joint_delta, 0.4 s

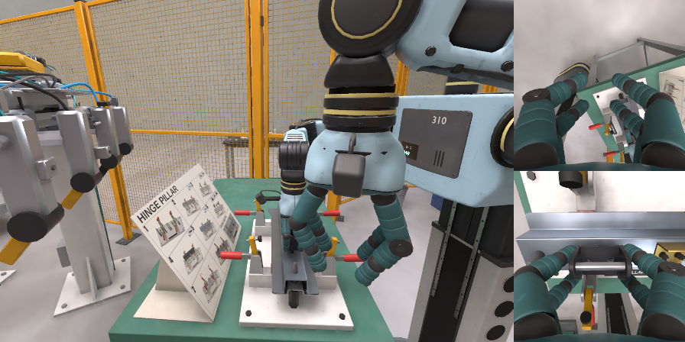R joints 79 14 -86 88 -101 91 -7, 452 8 142, -1 -1 -100, -17 -99 1, 49, tips 18 -32 130, 19 33 131, -19 33 131, -19 -32 131. L joints 104 61 -85 93 -82 107 3, 484 323 327, 0 -1 -100, 86 -52 0, 26, tips 19 22 131, 19 -21 131, -19 -21 131, -19 21 131. Torso joints 747. Base. Camera 597 525 487, -11 -95 -29, -99 12 -2

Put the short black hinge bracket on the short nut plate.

R491499493496492490498485t500532488i500451475m500451475r500547477 L500500500500500500500501t500500500i500500500m500500500r500500500 B500500500
